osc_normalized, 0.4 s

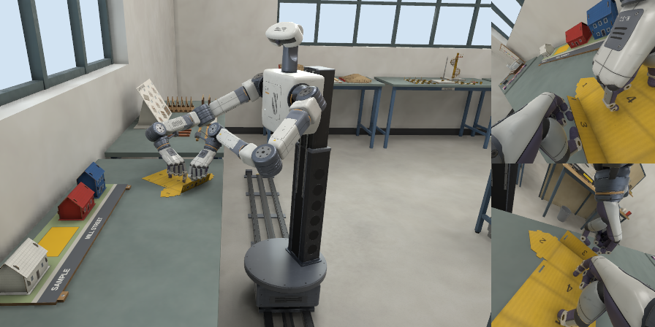R 574 -21 15, 0 1 -100, -51 86 1, 47, tips 15 4 123, 15 88 125, 6 43 75, -10 41 66, -21 39 60. L 510 93 35, 4 2 -100, -86 -50 -5, 4, tips 17 -33 105, 18 -61 107, 6 -43 74, -10 -40 66, -21 -39 59. Base. Camera 918 1499 673, -38 -85 -36, -92 40 2

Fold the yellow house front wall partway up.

[0.000, 0.000, 0.000, 0.000, 0.000, 0.000, 0.02, 0.000, 0.000, 0.000, 0.002, 0.001, -0.007, 0.000, 0.000, 0.000, 0.000, 0.000, 0.000, 0.000, 0.000, 0.000, 0.054, -0.093, 0.009, 0.000, 0.000, 0.000, 0.89, -0.009, -0.007, -0.002, 0.000, 0.000, 0.000, 0.000, 0.000, 0.000, 0.000, 0.000, 0.000, 0.000, 0.000, 0.000, 0.000, 0.000, 0.000]
